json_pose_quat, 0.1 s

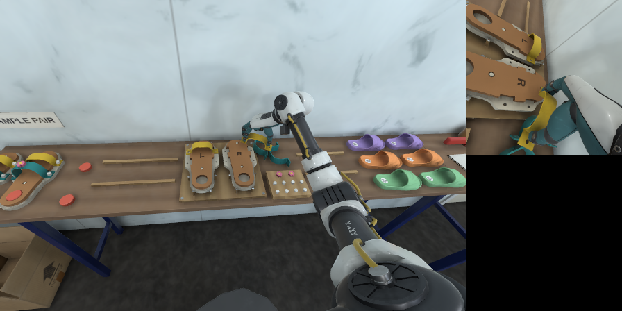R 569 -441 82, 11 -8 -99, 75 66 3, 79, tips 15 2 124, 24 96 127, 6 95 125, -10 42 56, -22 42 51. Base. Head -30 40. Camera 113 -47 583, 60 -38 -71, -49 -87 4
{"arm": {"position": [0.569, -0.441, 0.082], "rotation": [0.067, 0.414, 0.908, -0.012], "gripper": 0.079, "thumb": [0.015, 0.002, 0.124], "index": [0.024, 0.096, 0.127], "middle": [0.006, 0.095, 0.125], "ring": [-0.010, 0.042, 0.056], "little": [-0.022, 0.042, 0.051]}, "base": [0.000, 0.000, 0.000], "head": [-0.518, 0.698]}

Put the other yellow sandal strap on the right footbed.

{"arm": {"position": [0.579, -0.417, 0.086], "rotation": [0.075, 0.337, 0.939, -0.016], "gripper": 0.064, "thumb": [0.014, 0.016, 0.125], "index": [0.023, 0.092, 0.127], "middle": [0.006, 0.087, 0.125], "ring": [-0.010, 0.042, 0.057], "little": [-0.021, 0.042, 0.051]}, "base": [0.000, 0.000, -0.001], "head": [-0.515, 0.699]}
